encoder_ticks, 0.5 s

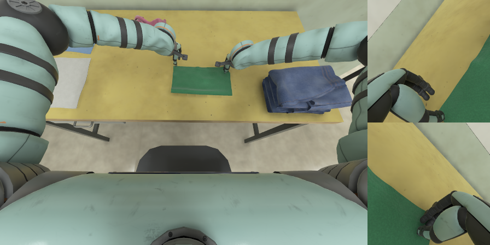R joints 90 55 -106 96 59 -59 114, 579 -213 820, 0 0 -100, 98 -18 0, 5, tips 12 30 105, 18 48 106, 3 48 105. L joints 95 34 -101 81 70 -52 89, 606 32 851, 0 0 -100, -97 25 0, 30, tips 12 -18 104, 18 -61 105, 3 -61 105. Torso joints 230. Base. Head 0 63. Camera 127 0 1325, 32 0 -95, 0 -100 0
3067,2676,843,3145,2722,1373,3348,5,12,30,105,18,48,106,3,48,105,3131,2437,902,2968,2840,1456,3058,30,12,-18,104,18,-61,105,3,-61,105,230,0,0,2048,2047,2765

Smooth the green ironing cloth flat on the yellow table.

3099,2698,827,3124,2741,1470,3207,25,12,21,105,18,58,106,3,58,105,3125,2396,899,2937,2841,1355,3228,25,13,-20,105,18,-58,106,3,-59,106,229,0,0,2048,2047,2764
